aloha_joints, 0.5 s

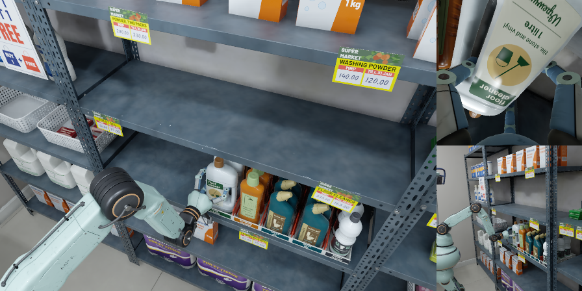R joints 25 51 107 -24 -76 -81, 662 -215 145, 100 -4 1, 4 100 0, 101, tips 0 -63 146, 47 31 147, -48 30 146. Torso joints 313. Base. Camera -35 -556 1071, 66 30 -69, 42 -91 0
[0.444, 0.897, 1.871, -0.417, -1.321, -1.417, 0.71, 0.000, -0.063, 0.146, 0.047, 0.031, 0.147, -0.048, 0.030, 0.146, 0.313, 0.000, 0.000, 0.000]

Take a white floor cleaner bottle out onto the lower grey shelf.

[0.444, 0.870, 1.887, -0.418, -1.313, -1.414, 0.61, 0.000, -0.045, 0.146, 0.044, 0.019, 0.147, -0.048, 0.022, 0.146, 0.313, 0.000, 0.000, 0.000]
